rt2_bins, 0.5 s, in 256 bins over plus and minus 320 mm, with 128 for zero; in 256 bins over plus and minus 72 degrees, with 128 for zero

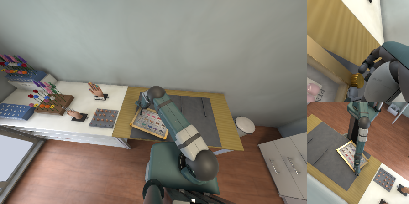R 572 373 41, 29 -17 -94, 49 87 0, 19, tips 17 23 107, 17 70 107, 7 44 74. Base. Camera 11 181 967, 56 6 -83, 11 -99 0

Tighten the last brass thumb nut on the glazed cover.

0 128 128 128 128 128 128 230 128 129 128 128 126 128 128 128 128 128 128 128
